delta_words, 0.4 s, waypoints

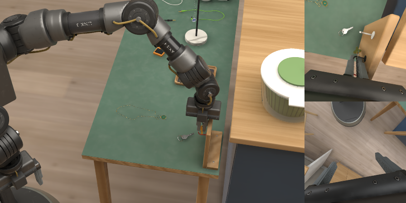R -360 1155 736, 0 100 0, 77 0 64, 110. L 162 1346 1118, 0 100 0, 98 0 -18, 8. Base. Camera 1490, 0 74 68, 100 1 0

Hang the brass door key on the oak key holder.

R right 0 L left 13 up 8 near 9 tipaway 0 open 1 B500500500
